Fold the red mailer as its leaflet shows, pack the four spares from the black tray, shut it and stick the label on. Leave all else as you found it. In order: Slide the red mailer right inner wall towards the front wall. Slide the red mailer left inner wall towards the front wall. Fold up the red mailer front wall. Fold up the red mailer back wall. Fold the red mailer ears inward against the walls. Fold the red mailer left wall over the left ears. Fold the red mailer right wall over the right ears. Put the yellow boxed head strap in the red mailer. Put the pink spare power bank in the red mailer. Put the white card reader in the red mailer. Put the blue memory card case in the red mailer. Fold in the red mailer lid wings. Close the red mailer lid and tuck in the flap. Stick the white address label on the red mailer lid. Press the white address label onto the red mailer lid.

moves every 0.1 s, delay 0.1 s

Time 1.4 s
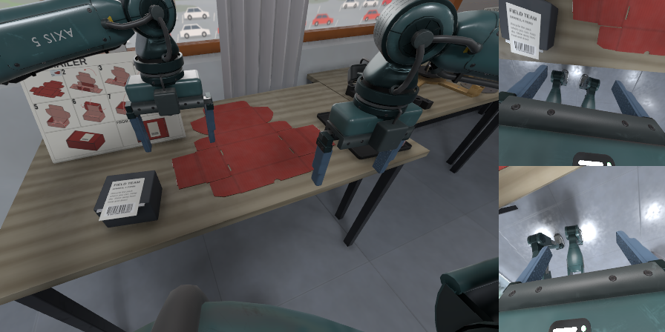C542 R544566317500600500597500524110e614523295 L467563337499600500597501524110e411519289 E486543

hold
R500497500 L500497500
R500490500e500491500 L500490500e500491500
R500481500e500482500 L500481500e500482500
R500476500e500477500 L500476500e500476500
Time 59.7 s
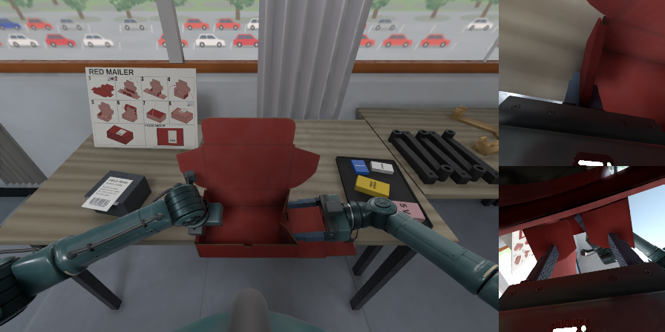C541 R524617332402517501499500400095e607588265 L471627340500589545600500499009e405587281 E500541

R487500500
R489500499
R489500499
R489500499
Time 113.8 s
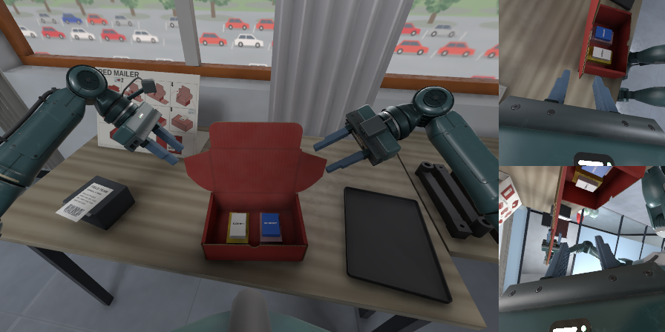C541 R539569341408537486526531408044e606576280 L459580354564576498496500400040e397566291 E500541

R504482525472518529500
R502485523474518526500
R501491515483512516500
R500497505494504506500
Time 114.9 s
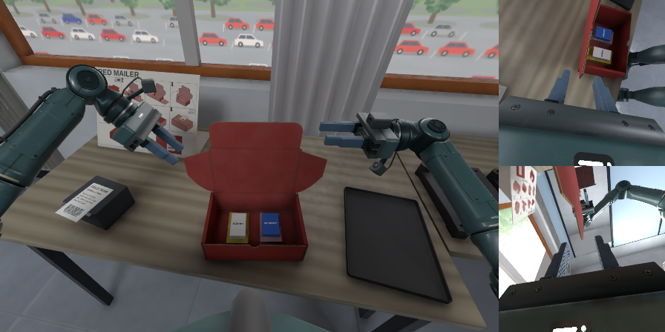C541 R540563350400500503497501400044e603583277 L459580354564577498497500400040e397566291 E500541

hold
hold
R491500500 L505506500500501500500
R483500500 L510513500500502500500
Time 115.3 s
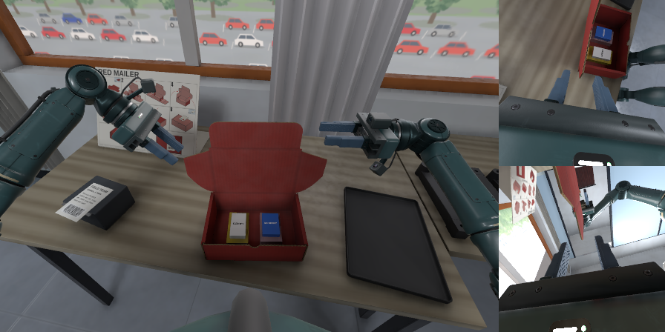C541 R540563350400500503497501400044e603583277 L459580354564577498496501400040e397566291 E500541

R478500499 L513516500500503500500
R479500500 L513516500500503500500
R479500500 L512516500
R481500500500499500500 L511515500500502500500
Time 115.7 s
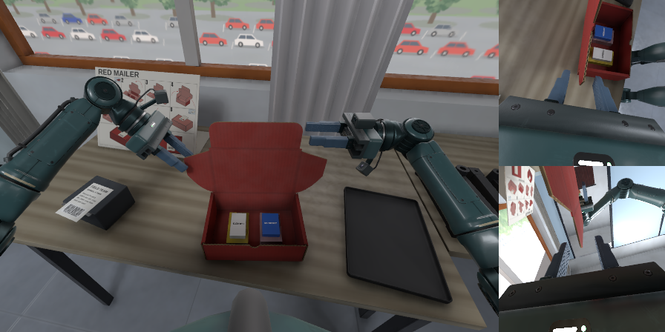C541 R530563350400500503497501400044e599585278 L464588354564577495492500400040e401569292 E500541

R488500500 L507508500500502500500
R496500500 L503503500
hold
R500500500500500500460 L500500500500500500460
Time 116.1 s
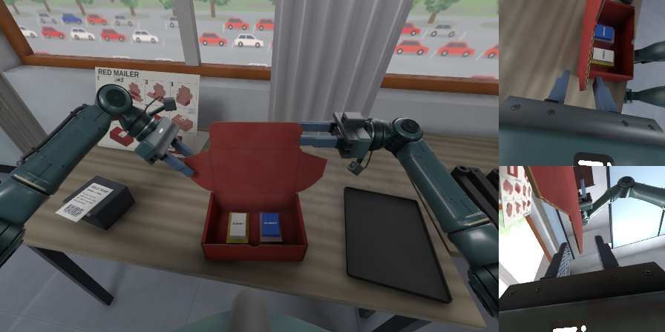C541 R527563350400500502498501400044e598585279 L466590354564577494491500400040e402570292 E500541

R501500500499500500460
R501500500500500500460
R500500500500500500500
hold
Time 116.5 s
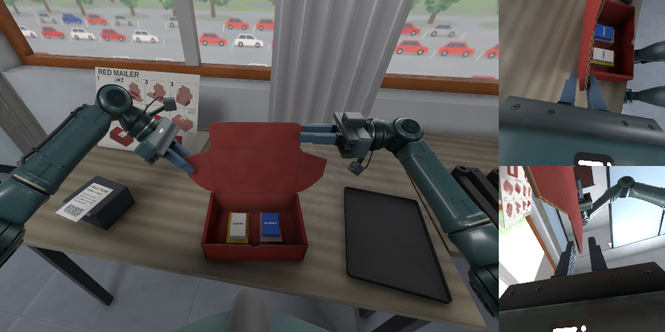C541 R527563350400500502498500400014e598585279 L466590354564577494490500400009e402570292 E500541

hold
hold
hold
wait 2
R500501494514500500500
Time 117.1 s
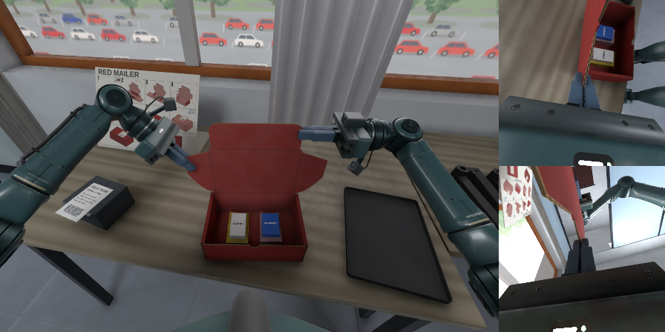C541 R527563350400500502498500400002e598585279 L466590354564577494491500400002e402570292 E500541

R500502488529501499500
R500504486535501499500
R500505487535500499500
R500507488536500499500
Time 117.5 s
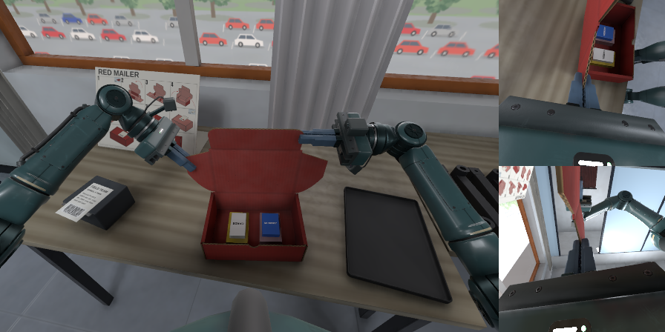C541 R527564346400500502498538407002e597589275 L466590354564577495490501400002e402570292 E500541

R500509489536500499500
R500511490537501499500
R500512492536501499500
R500513493536501499500
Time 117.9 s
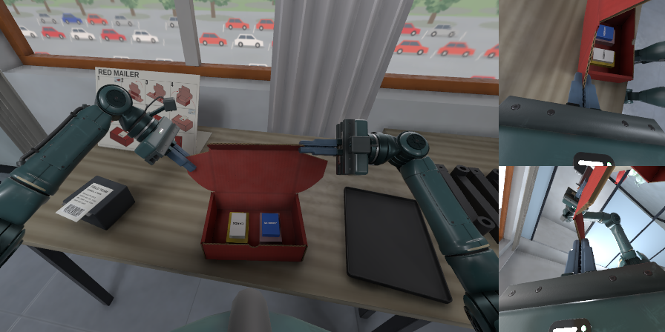C541 R527566342400500502498575433002e595593272 L466590354564577495491501400002e402570292 E500541

R500514495535501498500e495508492
R500515496536501498500
R500515498536501498500
R500515500535501499500
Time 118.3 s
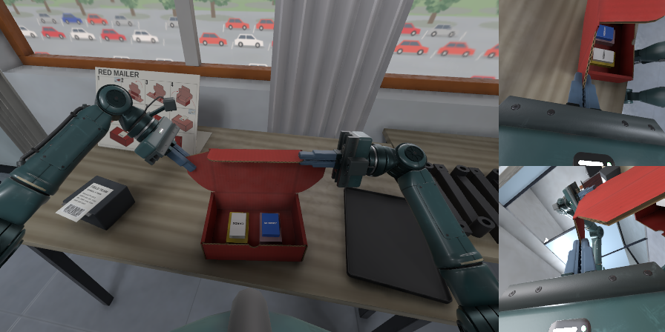C541 R527572339400500502499599486002e591598268 L466590354564577495491501400002e402570292 E500541

R500515502535501499500
R500515504536501499500
R500514506535502499500
R500513507535502499500
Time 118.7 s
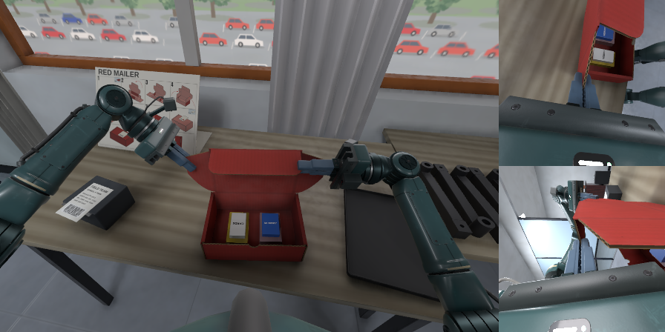C541 R527578339400500501500595531002e588600267 L466590354564577495491501400002e402570292 E500541

R500513508535502499500
R500511510535502499500
R500510510533501499500
R500506507521501500500
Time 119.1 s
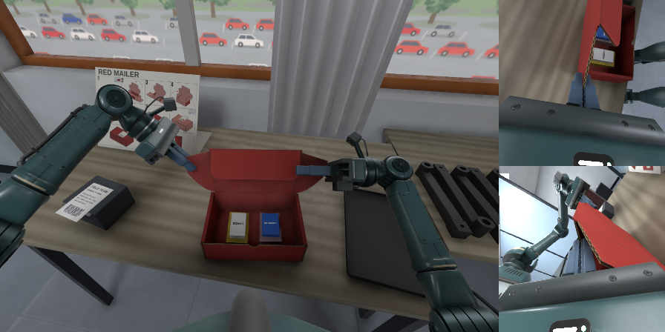C541 R527583343400500501501563578002e583601270 L466590354564577495491501400002e402570292 E500541

R500502502505501500500
R500497496485501501500
R500493492469500501500
R500489491462500502500
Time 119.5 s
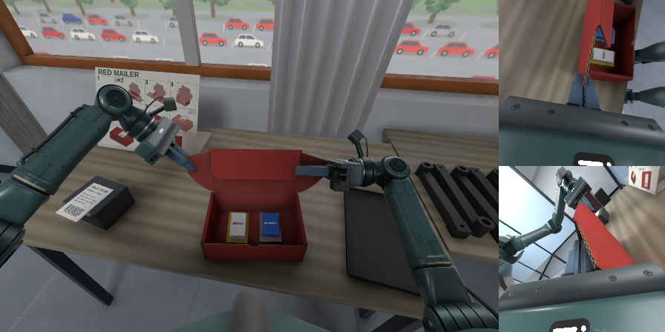C541 R527583343400501502502565576002e584601269 L466590354564577495491501400002e402570292 E500541

R500487491460500502500
R500486493460500502500
R500485495459500502500
R501485498460500502500
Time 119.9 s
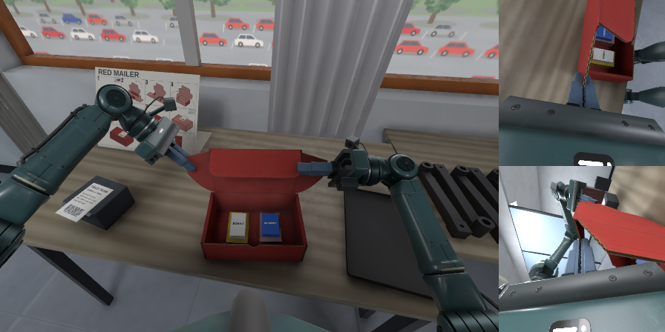C541 R527578340400500502501593536002e587601267 L466590354564577494491500400002e402570292 E500541

R501485499462500501500e514491502
R501491500476500501500e511493502
R501496500490500501500
hold
